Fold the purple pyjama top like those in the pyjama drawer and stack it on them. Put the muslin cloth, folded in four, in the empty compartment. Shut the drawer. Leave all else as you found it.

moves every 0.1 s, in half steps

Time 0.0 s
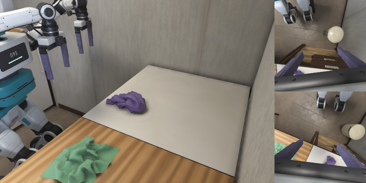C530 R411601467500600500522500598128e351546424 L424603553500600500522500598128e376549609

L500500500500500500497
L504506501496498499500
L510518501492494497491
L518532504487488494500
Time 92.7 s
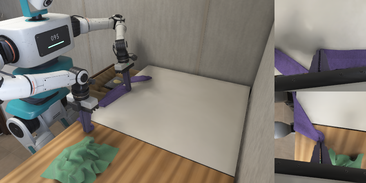C530 R446651424500600500587500451004e403565366 L489652515514599493452500413003e469571593

L533500480
L533500480
L531502482
L526502485
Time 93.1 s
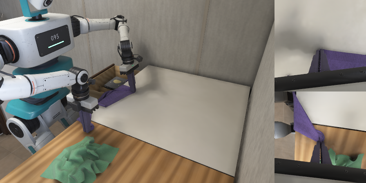C530 R446652424500600500587500451004e403565366 L496652511514599493452500413003e473572588

L520500488
L511500493
hold
hold
L500502500
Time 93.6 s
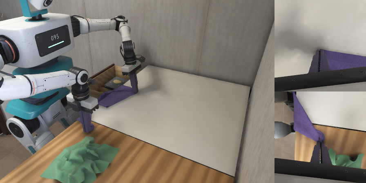C530 R446652424500600500587500451004e403565366 L499652509515599492452500413003e474572587

hold
hold
L500502500
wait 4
R500500500500500500531
hold
hold
hold
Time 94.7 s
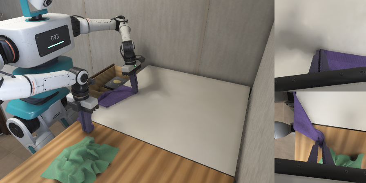C530 R446652424500600500587500451024e403565366 L499652509515599492452500413003e474572587

hold
hold
hold
hold
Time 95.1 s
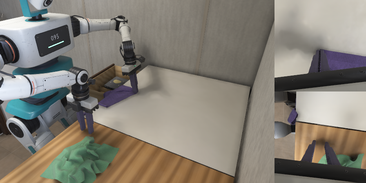C530 R446652424500600500587500451035e403565366 L499652509515599492452500413003e474572587

hold
hold
hold
hold
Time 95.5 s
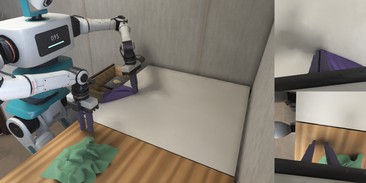C530 R446652424500600500587500451035e403565366 L499652509515599492452500413003e474572587

hold
hold
hold
hold
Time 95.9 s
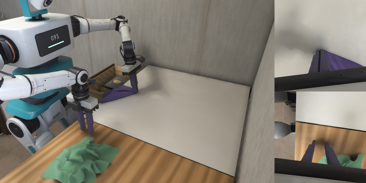C530 R446652424500600500587500451035e403565366 L499652509515599492452500413003e474572587

hold
hold
hold
hold
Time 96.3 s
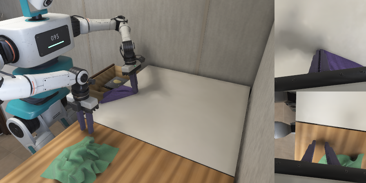C530 R446652424500600500587500451035e403565366 L499652509515599492452500413003e474572587

hold
hold
hold
hold
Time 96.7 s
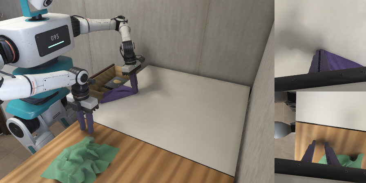C530 R446652424500600500587500451035e403565366 L499652509515599492452500413003e474572587

hold
hold
hold
hold
